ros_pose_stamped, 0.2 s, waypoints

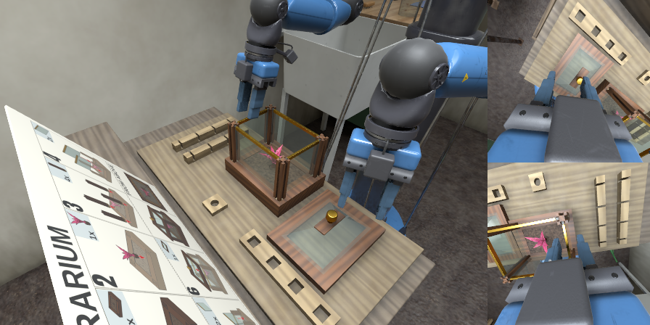R 420 -194 186, 25 -1 -97, -4 -100 0, 33. L 461 145 169, 18 8 -98, 40 -92 0, 51. Base. Camera 809 249 540, -48 -57 -67, -76 65 -2
right_pose: {position: {x: 0.4199, y: -0.1939, z: 0.1858}, orientation: {x: 0.992, y: -0.021, z: 0.124, w: 0.003}}
right_gripper: {position: 0.0326}
left_pose: {position: {x: 0.4608, y: 0.1454, z: 0.1691}, orientation: {x: -0.974, y: -0.202, z: -0.096, w: 0.021}}
left_gripper: {position: 0.0511}
base: {forward: 0.0000, left: 0.0000, turn_left: 0.000}

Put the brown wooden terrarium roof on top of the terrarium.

right_pose: {position: {x: 0.4317, y: -0.2217, z: 0.2135}, orientation: {x: 0.992, y: -0.021, z: 0.123, w: 0.003}}
left_pose: {position: {x: 0.4592, y: 0.1200, z: 0.1569}, orientation: {x: -0.975, y: -0.202, z: -0.095, w: 0.020}}
base: {forward: 0.0000, left: -0.0001, turn_left: 0.000}
